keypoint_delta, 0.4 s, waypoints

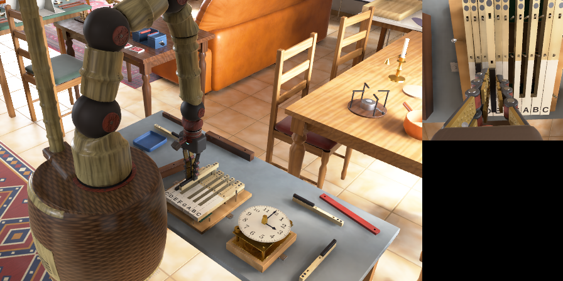R -50 997 1303, 0 100 -1, 75 0 -67, 10. Base. Camera 1095, 1 54 84, 100 -2 0

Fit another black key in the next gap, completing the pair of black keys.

R502507500506500496491500509 B500500500
